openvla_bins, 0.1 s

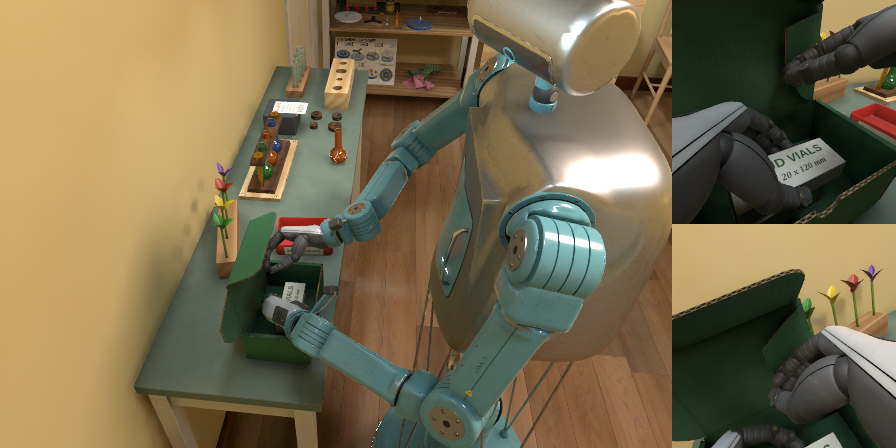R -140 95 1119, -59 80 -15, -74 -45 50, 3, tips 16 42 121, 20 57 123, 4 62 124. L -104 181 1160, 16 6 99, 96 22 -16, 43, tips 16 -15 124, 22 -75 125, 5 -72 125. Base. Camera 962, 0 -74 -67

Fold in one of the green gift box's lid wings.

140 134 130 131 133 129 2 128 123 130 128 131 129 128 129 129 128 128 128 128 128 128 76 128 128 128 128 128 128 128 128 128 128 128 128
